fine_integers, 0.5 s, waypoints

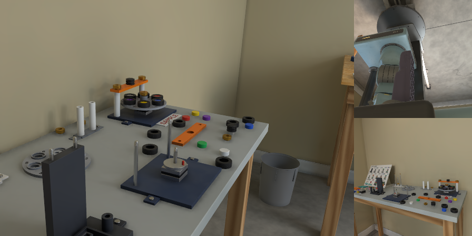R 396 -195 209, 0 0 -100, 0 -100 0, 72. Base. Camera 857 867 367, 38 -87 -32, -91 -42 5
39627,-19519,20869,31410,-2,3,7199,0,0,0

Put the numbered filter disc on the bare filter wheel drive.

39587,-19572,20873,31414,1,4,7200,15068,-28,-23
